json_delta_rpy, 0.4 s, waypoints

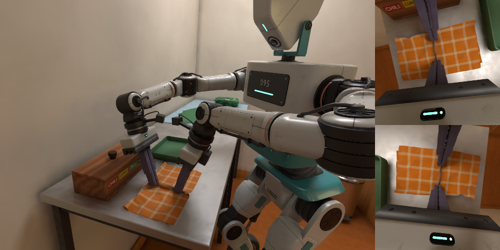R 531 17 16, -24 20 -95, 63 78 0, 2. L 460 74 17, 24 -20 -95, -63 -78 0, 2. Base. Camera 611 590 396, -30 -90 -31, -95 30 4

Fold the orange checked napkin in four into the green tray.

{"right": {"position": {"x": 0.3, "y": -0.2, "z": 26.7}, "rotation": {"roll": -0.1, "pitch": 0.1, "yaw": 0.0}, "grip": 0.03}, "left": {"position": {"x": -0.6, "y": 1.0, "z": 26.5}, "rotation": {"roll": 0.2, "pitch": 0.5, "yaw": 0.0}, "grip": 0.03}, "base": {"forward": -0.1, "left": 0.2, "turn_left": 0.0}}
